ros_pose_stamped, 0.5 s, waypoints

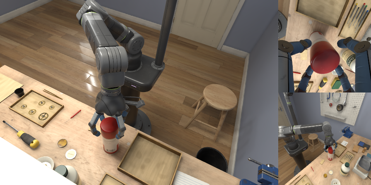R 565 210 1041, 22 8 -97, 89 -42 17, 81, tips 0 -49 146, 48 0 146, 0 48 146, -48 0 146. Camera 834 406 1599, -62 -24 -75, -45 89 8
pose: {position: {x: 0.5651, y: 0.2101, z: 1.0412}, orientation: {x: 0.834, y: 0.539, z: 0.115, w: 0.025}}
gripper: {position: 0.0813}
thumb: {thumb_x: 0.0000, thumb_y: -0.0492, thumb_z: 0.1465}
index: {index_x: 0.0481, index_y: 0.0000, index_z: 0.1464}
middle: {middle_x: 0.0000, middle_y: 0.0481, middle_z: 0.1464}
ring: {ring_x: -0.0483, ring_y: 0.0000, ring_z: 0.1464}

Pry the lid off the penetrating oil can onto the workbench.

pose: {position: {x: 0.5662, y: 0.2113, z: 1.0177}, orientation: {x: 0.833, y: 0.540, z: 0.116, w: 0.024}}
gripper: {position: 0.0484}
thumb: {thumb_x: 0.0000, thumb_y: -0.0353, thumb_z: 0.1454}
index: {index_x: 0.0298, index_y: 0.0000, index_z: 0.1439}
middle: {middle_x: -0.0005, middle_y: 0.0300, middle_z: 0.1440}
ring: {ring_x: -0.0303, ring_y: 0.0002, ring_z: 0.1440}
